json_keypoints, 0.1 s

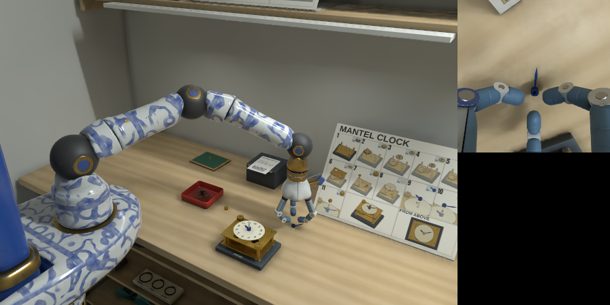R 502 -393 26, -1 -1 -100, -86 -51 1, 26, tips 0 -21 132, 18 10 132, -18 10 133. Base. Camera -446 -791 766, 74 50 -45, 56 -83 0
{"arm": {"points": [502.8, -391.7, 146.4, 521.7, -381.5, 26.2, 482.4, -404.6, 26.7], "thumb": [0.0, -21.0, 132.2], "index": [18.1, 10.0, 132.3], "middle": [-17.9, 10.5, 132.7]}, "base": [0.0, 0.0, 0.000]}

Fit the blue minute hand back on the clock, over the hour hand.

{"arm": {"points": [502.8, -391.7, 144.8, 521.9, -381.8, 24.6, 482.6, -404.5, 25.1], "thumb": [0.0, -20.4, 131.5], "index": [18.0, 9.9, 132.1], "middle": [-18.0, 10.7, 132.9]}}
